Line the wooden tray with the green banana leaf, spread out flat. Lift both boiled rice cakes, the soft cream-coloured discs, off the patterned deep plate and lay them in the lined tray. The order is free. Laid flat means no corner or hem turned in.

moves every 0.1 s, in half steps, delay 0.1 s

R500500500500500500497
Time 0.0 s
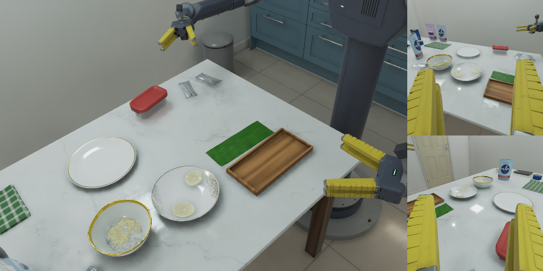C544 R456682571487507401402511514110e539679672 L561666387414507551550487586110e686666401

R503502494502502499500
R512508484505504497493
R522518466513506495500
R533526449518510492491
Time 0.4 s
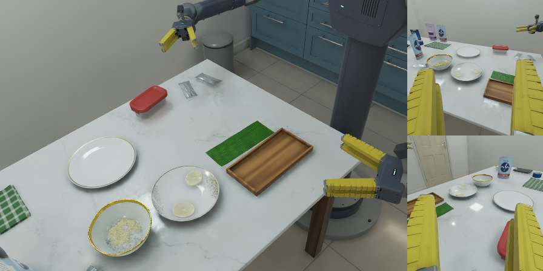C544 R457684569485510402402512516105e539679672 L561666387414507551550487586110e686666401

R538528439522514490500
R541530439524514489500
R539528440524514489497
R534524451518512492500
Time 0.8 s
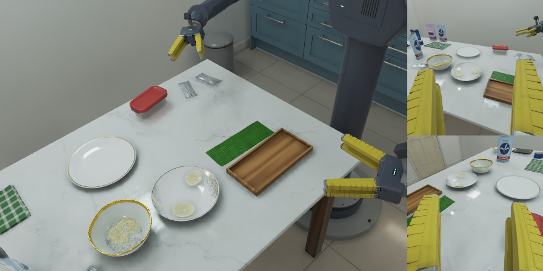C544 R465690557478526406405515527098e536669676 L561666388414507551550487586110e686666401

R524516465513508495500e455426498
R518514476510506494500e463448491
R515512478509504495500e466456489
R518510478509504495500e474472487
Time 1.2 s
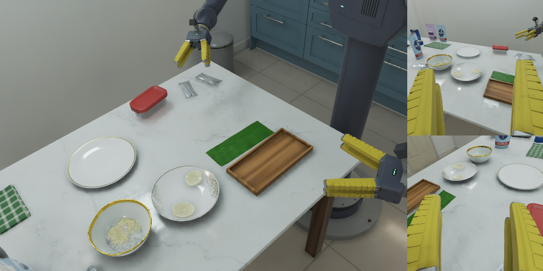C544 R470693550473535410407517534097e526654677 L561666388414507551550487586110e686666401

R516510479509504495500e483494487
R518512476509504495500e495524487
R517512474509506495496
R525518460515510494500
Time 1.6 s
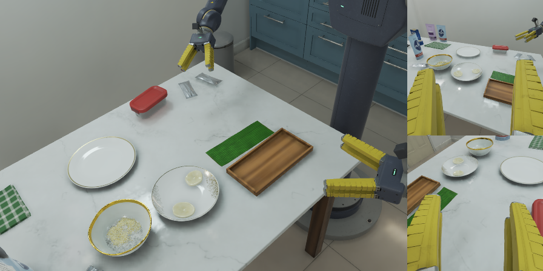C544 R473695545472541413409517537097e523652674 L561666387414507551550487586110e686666401

R534528446520512491500e498590448
R542534432525516488500e486592427
R548536424530518487500e472588403
R552536422530518487493e466580388
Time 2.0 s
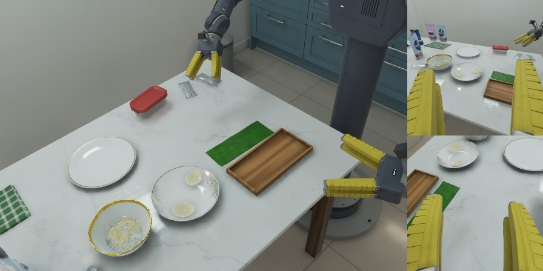C544 R480701533468555423414518548094e522669665 L561666388414507551550487586110e686666401

R541528439524514489500e469552407
R527518459517510493500e455494438
R517512477510506494500e447454468
Re463456489
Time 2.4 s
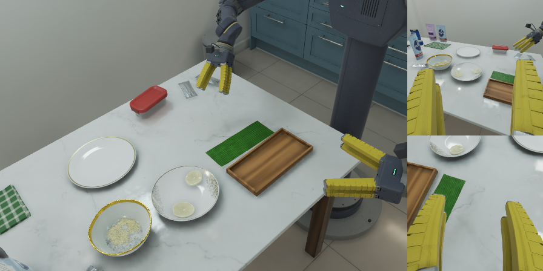C544 R488706522465568435420515558088e515679646 L561666388414507551550487586110e686666401

hold
hold
hold
R505504493504498500492e482480489
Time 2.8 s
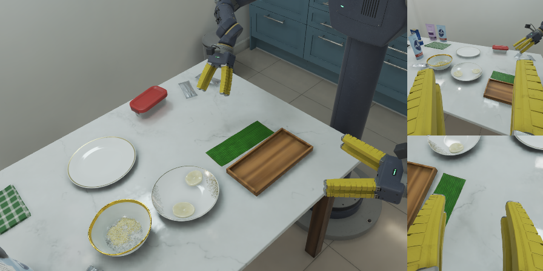C544 R488707521466569436421516559088e511673645 L561666387414507551550487586110e686666401

R510508485508498498500e464458477
R515510478512496497500e447436464
R516512479514496496500e447434457
R514514480514498496500e460456454
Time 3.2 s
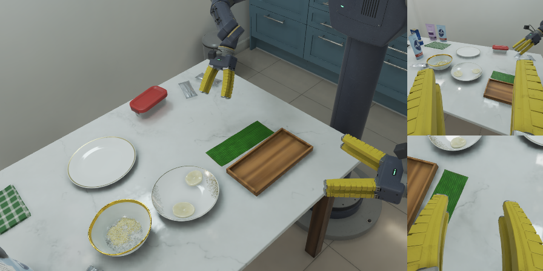C544 R491709518468573440420513558080e505666641 L561666388414507551550487586110e686666401

R519518473517498497500
R532526459525494495500
R538532446533494493500
R540532442532498491500
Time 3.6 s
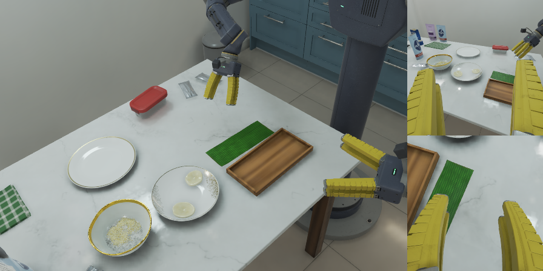C544 R495713511471582450419507558080e498662628 L561666388414507551550487586110e686666401

R540530445527504491500
R536528450521512492500
R533526453517520493500e490494399
R531526457512526493500e490480407
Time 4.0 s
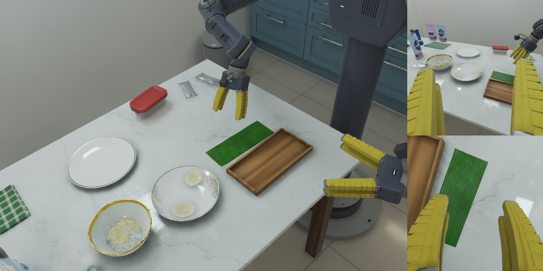C544 R503719500475591467422501562080e494663605 L561666387414507551550487586110e686666401

R526522462507528496500e492476414
R524520465504526495500e499488427
R519516473504522495500e504496442
R514510480502516496500e504500459
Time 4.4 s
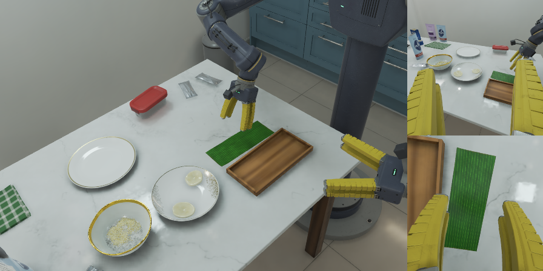C544 R508724493473593477435500576080e492660587 L561666387414507551550487586110e686666401

R509506488502510499500
hold
hold
R500500500
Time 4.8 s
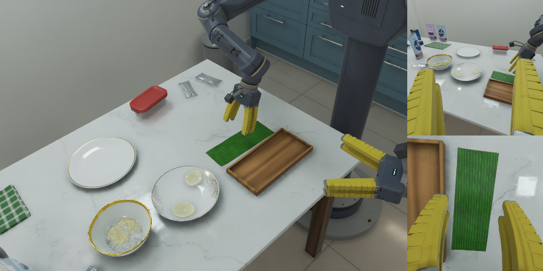C544 R510725490472594480440499580080e493660581 L561666387414507551550487586110e686666401

hold
R500504500
R500516500501500497500e498492497
R500534500e498488492
R500554500502500496500e499490487
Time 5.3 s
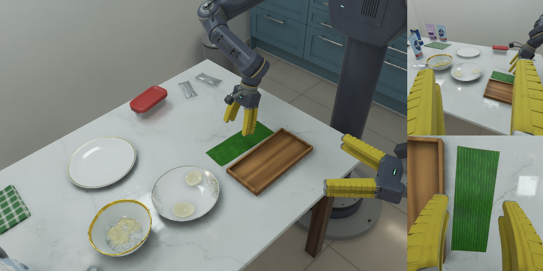C544 R510727490473594480440500580080e493660581 L561666387414507551550487586110e686666401

R501568502502500496500e501496486
R498568501502500496500e505508488
R501560502e509520495
R503546501
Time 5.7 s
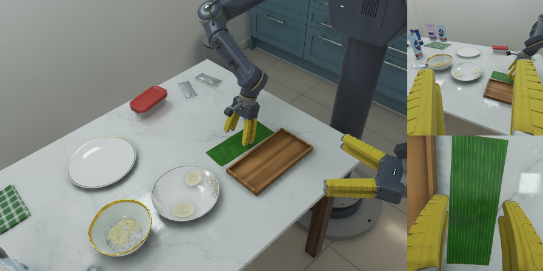C544 R510740490475595482440500580080e493659578 L561666387414507551550487586110e686666401

R502532499
R500520500
R500512500
hold
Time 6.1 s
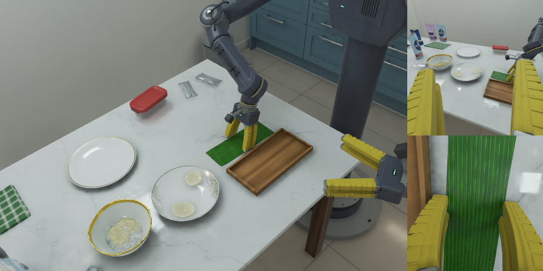C544 R510746490475595482440500580080e495663578 L561666387414507551550487586110e686666401

hold
R498506501500500500490
R498506501500500500490
R498506501500500500490
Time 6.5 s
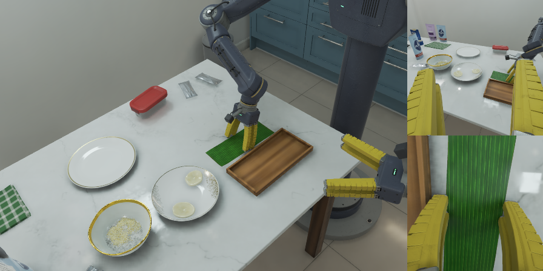C544 R510746490475595482440500580081e495663578 L561666387414507551550487586110e686666401

hold
R498506501500500500490
R501506502500500500490
R501506502500500500490
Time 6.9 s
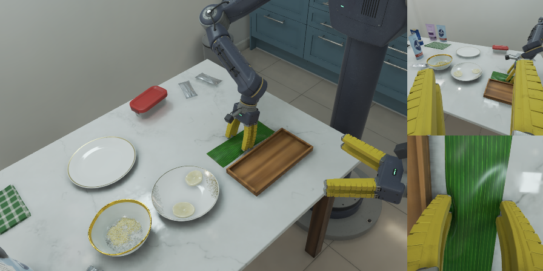C544 R510746490476595482440500580072e495663578 L561666387414507551550487586110e686666401

R499506503500500500490
hold
R498506501500500500490
R500506500500500500490
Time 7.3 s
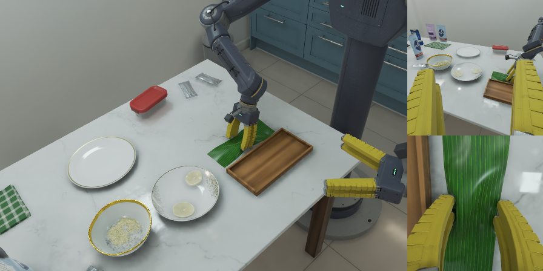C544 R510746491476595482440500580064e495663578 L561666387414507551550487586110e686666401

R500506500500500500490
R498506501500500500490
R499506503500500500490
R499506503498500501490
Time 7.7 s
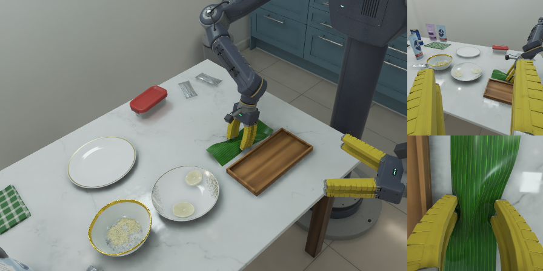C544 R510746490476595482440500580055e495663578 L561666387414507551550487586110e686666401

R500506500498500501490
R500506500500500500490
R500506500500500500490
R499506503500500500490
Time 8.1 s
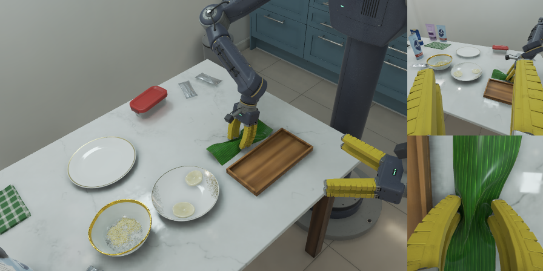C544 R510746490476595482440500580043e495663578 L561666387414507551550487586110e686666401

R499506503500500500490
R500506500500500500490
R500504500500500500490
R500504500500500500490
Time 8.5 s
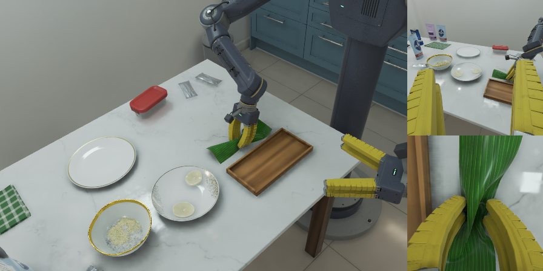C544 R510746491476595482440500580027e495663578 L561666387414507551550487586110e686666401

R500504500500500500490
R500504500500500500490
R500502500500500500491
R498502501498500501493
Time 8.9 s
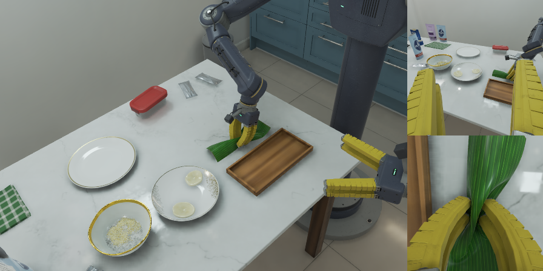C544 R510746491476595482440500580013e495663578 L561666387414507551550487586110e686666401

R498502501498500501496
hold
hold
hold
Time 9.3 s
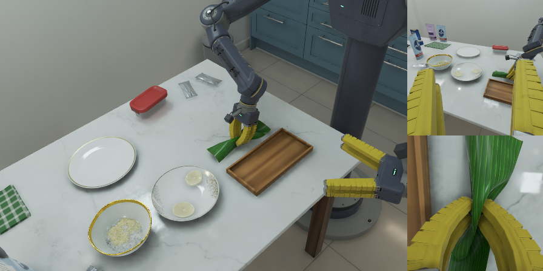C544 R510746491476595481440500580005e495664578 L561666387414507551550487586110e686666401

hold
R500500500
hold
hold
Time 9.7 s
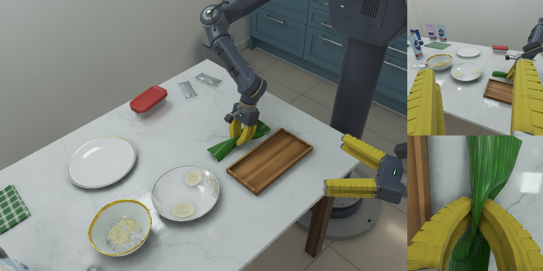C544 R510746491476595481440500580004e495664578 L561666387414507551550487586110e686666401

hold
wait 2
R501502497
hold
R500500500
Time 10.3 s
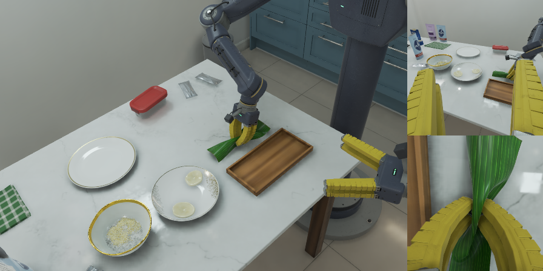C544 R510746491476595481440500580004e495664578 L561666388414507551550487586110e686666401

R500494500
R500484500
R501468497
R501454497
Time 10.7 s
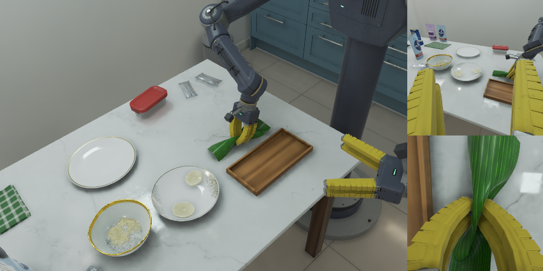C544 R510744491476595481440500580004e495663578 L561666387414507551550487586110e686666401

R504444495
R507440492502498499500
R510438490502496499500
R510442490
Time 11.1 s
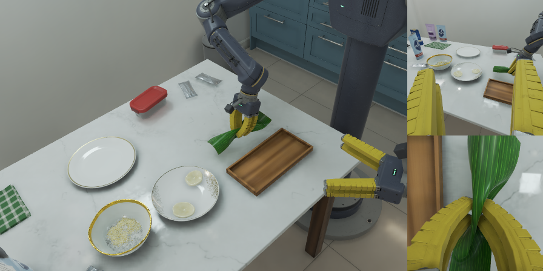C544 R511733489476595481439500579004e492657578 L561666387414507551550487586110e686666401

R509456492500498500500
R506474494500498500500
R502488496
R499496498
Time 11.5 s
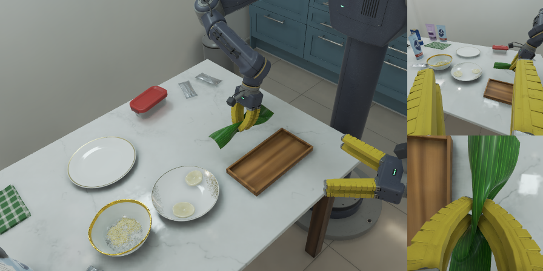C544 R513725488476595481437500578004e491651576 L561666387414507551550487586110e686666401

hold
hold
hold
R508500491500498500500
R520500479
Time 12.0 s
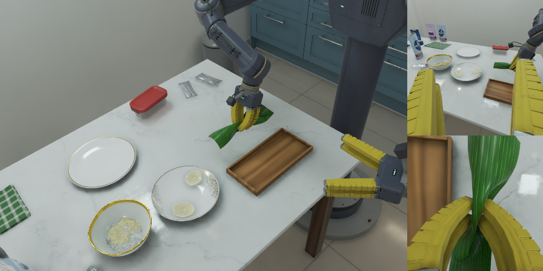C544 R513725488476595481437500578004e491651576 L561666387414507551550487586110e686666401

R539498459500496500500
R551496445e518494427
R562494435500496500500e522476409
R565496433e527478406
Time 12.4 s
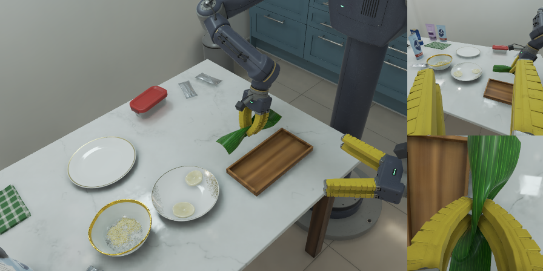C544 R521724479477595480436500577004e493651567 L561666387414507551550487586110e686666401

R561502437500498500500e531494418
R558512444500498500500e533498425
R544528456500498500500e530500439
R529544470e525514460
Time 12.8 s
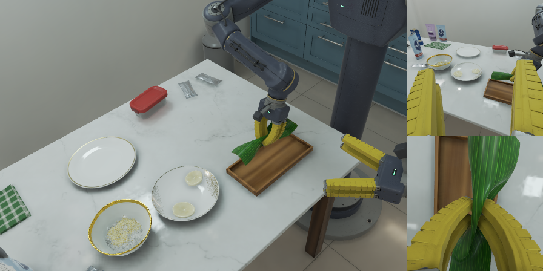C544 R533726466477595480434500575004e499648549 L561666387414507551550487586110e686666401

R515556482
R508558491
R505554497e512526493
R502546499500498500526e508508491
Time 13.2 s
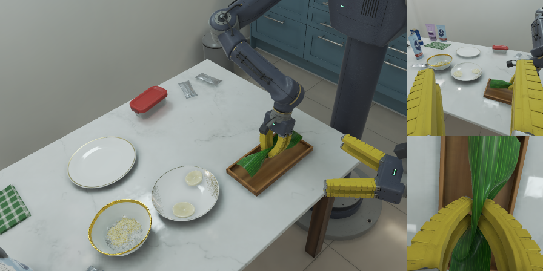C544 R536737463477595480434500575004e504653543 L561666387414507551550487586110e686666401

R500532500e505504493
R500520500e503506498
hold
hold
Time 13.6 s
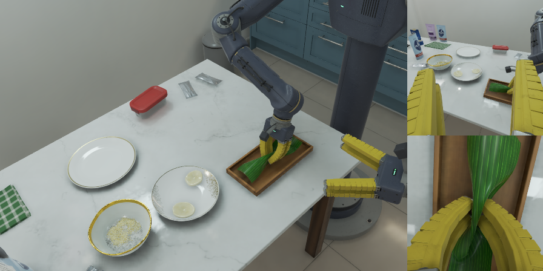C544 R536743463477595480434500575012e506655541 L561666387414507551550487586110e686666401

R500490500
R500482500
R500474500
R500474500
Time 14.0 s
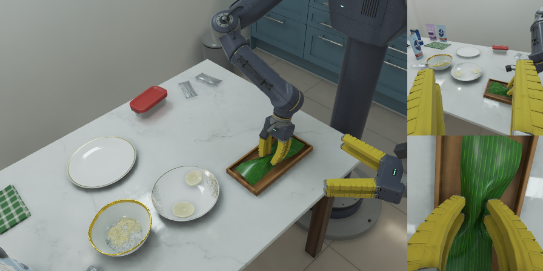C544 R536741463477595480433500575032e505654542 L561666387414507551550487586110e686666401

R500480500
hold
R500508500
R500522500
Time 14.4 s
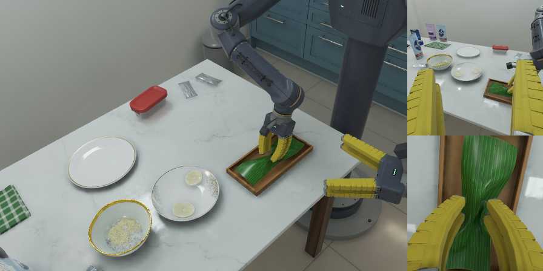C544 R536737463477595480434500575032e504651542 L561666387414507551550487586110e686666401

R502528499
R500526500
R500522500
R500516500498500501513
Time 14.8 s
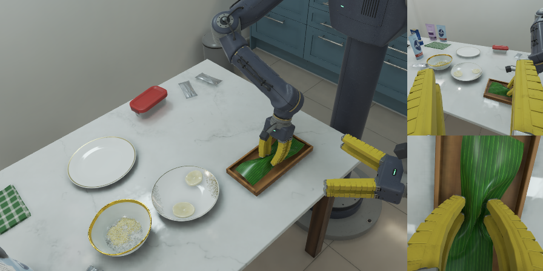C544 R536743463477595480434500575032e505654541 L561666387414507551550487586110e686666401

R500508500
hold
hold
R500502500
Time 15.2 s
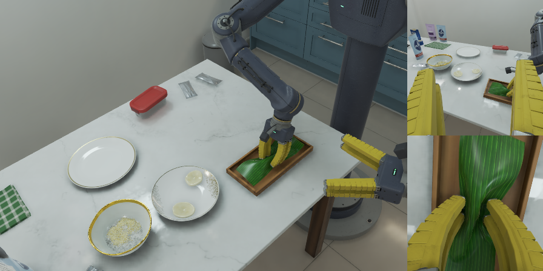C544 R536744463477595479433500575034e506656542 L561666387414507551550487586110e686666401

hold
R500502500500500500516
hold
hold
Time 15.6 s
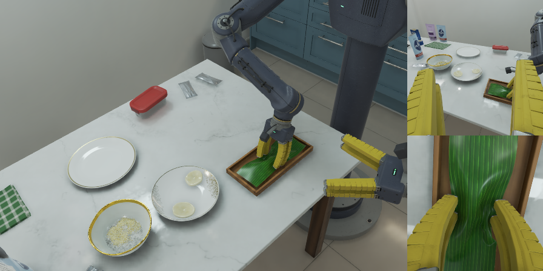C544 R536744463477595479433500575061e506656542 L561666387414507551550487586110e686666401

hold
hold
hold
hold
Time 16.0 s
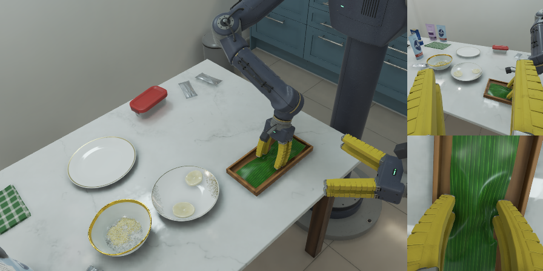C544 R536744463477595479433500575062e506656542 L561666387414507551550487586110e686666401

hold
hold
R498492501
R498480501
R500462500
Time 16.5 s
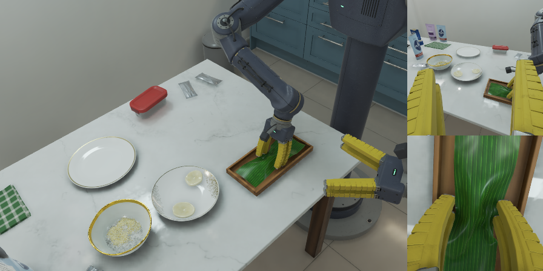C544 R536743463477595479433500575063e506656542 L561666387414507551550487586110e686666401

R502450499
R500444500
R499446498
R498458501
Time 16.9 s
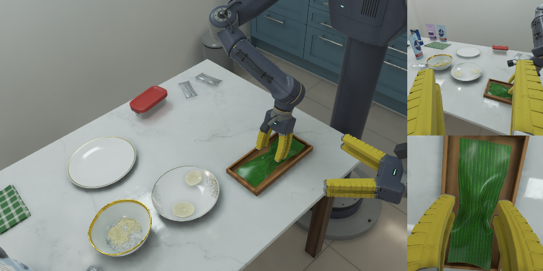C544 R536733463477595479433500575063e503649542 L561666387414507551550487586110e686666401

R500468500
R500484500
hold
R500500500
